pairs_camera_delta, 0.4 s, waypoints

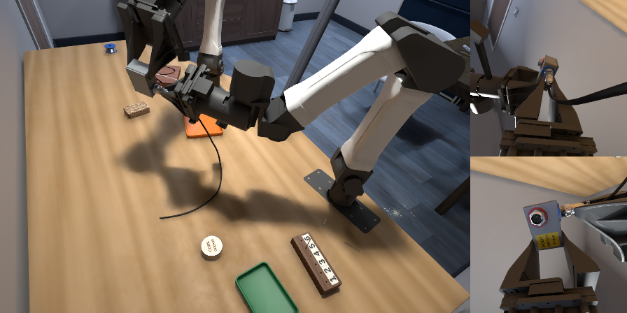R -191 -176 558, -42 87 -25, 91 39 -15, 44. L -144 -135 583, -91 -39 15, -42 87 -27, 13. Camera 542, 8 -70 -70

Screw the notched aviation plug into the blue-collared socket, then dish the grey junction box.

R: position x=+9 y=+3 z=-2 rotation rx=-0.5 ry=+0.2 rz=-2.4 grip=-10 | L: position x=+10 y=+1 z=-2 rotation rx=-0.7 ry=+0.2 rz=-3.0 grip=-10
